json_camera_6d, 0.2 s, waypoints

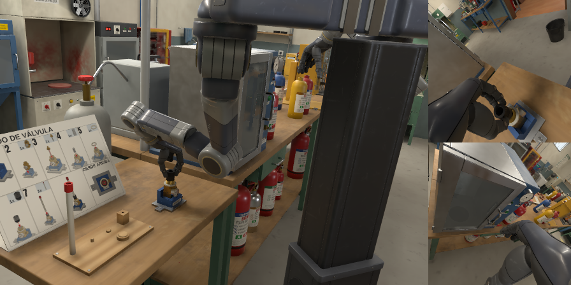R 356 -260 1301, -8 95 32, -36 -32 88, 96, tips 15 -12 123, 21 106 124, 4 106 125, -13 107 122, -28 104 102. L -146 101 1167, -5 95 32, -78 17 -61, 19, tips 15 -29 124, 24 -63 125, 6 -63 125, -10 -43 56, -22 -42 51. Base. Camera 596, 8 -94 -32
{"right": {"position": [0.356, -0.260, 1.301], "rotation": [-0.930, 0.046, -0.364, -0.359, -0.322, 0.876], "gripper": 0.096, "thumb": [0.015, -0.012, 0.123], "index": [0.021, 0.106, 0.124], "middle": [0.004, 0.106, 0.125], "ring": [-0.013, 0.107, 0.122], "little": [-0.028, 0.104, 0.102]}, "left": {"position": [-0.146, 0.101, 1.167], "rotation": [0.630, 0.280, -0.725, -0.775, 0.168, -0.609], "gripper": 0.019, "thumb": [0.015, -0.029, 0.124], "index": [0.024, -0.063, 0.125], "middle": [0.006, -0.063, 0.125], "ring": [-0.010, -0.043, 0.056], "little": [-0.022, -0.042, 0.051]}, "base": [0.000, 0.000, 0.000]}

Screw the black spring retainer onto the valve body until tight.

{"right": {"position": [0.356, -0.260, 1.302], "rotation": [-0.930, 0.047, -0.363, -0.358, -0.323, 0.876], "gripper": 0.096, "thumb": [0.015, -0.012, 0.123], "index": [0.021, 0.106, 0.124], "middle": [0.004, 0.106, 0.125], "ring": [-0.013, 0.107, 0.122], "little": [-0.028, 0.104, 0.102]}, "left": {"position": [-0.147, 0.102, 1.167], "rotation": [0.424, 0.306, -0.852, -0.904, 0.091, -0.417], "gripper": 0.005, "thumb": [0.016, -0.048, 0.118], "index": [0.022, -0.053, 0.121], "middle": [0.006, -0.053, 0.121], "ring": [-0.010, -0.043, 0.056], "little": [-0.022, -0.042, 0.051]}, "base": [0.000, 0.000, 0.000]}
